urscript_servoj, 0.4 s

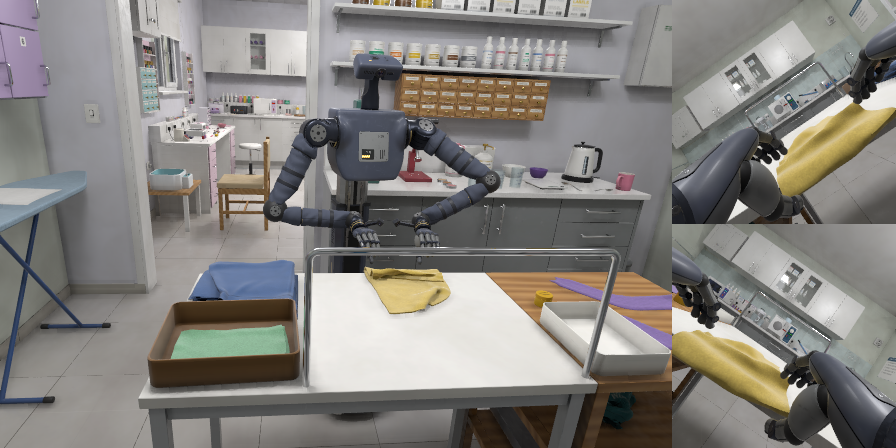R joints 5 32 -81 116 -70 -82 96, 359 -67 39, 68 1 -73, 73 -6 68, 59, tips 15 10 125, 21 84 125, 4 84 126, -13 85 121, -28 87 109. L joints 49 46 -124 119 -60 -79 122, 392 108 38, 63 -26 -73, -71 20 -68, 60, tips 15 -9 125, 21 -84 125, 4 -84 125, -13 -85 122, -28 -86 109. Torso joints 743. Base. Camera 1665 -623 614, -91 28 -31, 28 96 4
servoj([0.0899, 0.5537, -1.4087, 2.0305, -1.2260, -1.4353, 1.6755]) # right
rq_move(97) # right
set_thumb([0.015, 0.010, 0.125]) # right
set_index([0.021, 0.084, 0.125]) # right
set_middle([0.004, 0.084, 0.126]) # right
set_ring([-0.013, 0.085, 0.121]) # right
set_little([-0.028, 0.087, 0.109]) # right
servoj([0.8611, 0.8006, -2.1658, 2.0759, -1.0417, -1.3733, 2.1254]) # left
rq_move(96) # left
set_thumb([0.015, -0.009, 0.125]) # left
set_index([0.021, -0.084, 0.125]) # left
set_middle([0.004, -0.084, 0.125]) # left
set_ring([-0.013, -0.085, 0.122]) # left
set_little([-0.028, -0.086, 0.109]) # left
set_torso([0.743])
set_base([0.000, 0.000, 0.0000])

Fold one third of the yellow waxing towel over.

servoj([0.1010, 0.5157, -1.4245, 1.8149, -1.3785, -1.4194, 1.8544]) # right
set_thumb([0.015, 0.009, 0.125]) # right
set_little([-0.027, 0.087, 0.109]) # right
servoj([0.7688, 0.7061, -2.1478, 1.8395, -1.1947, -1.4299, 2.2434]) # left
set_little([-0.028, -0.087, 0.109]) # left
set_base([0.000, 0.000, -0.0004])
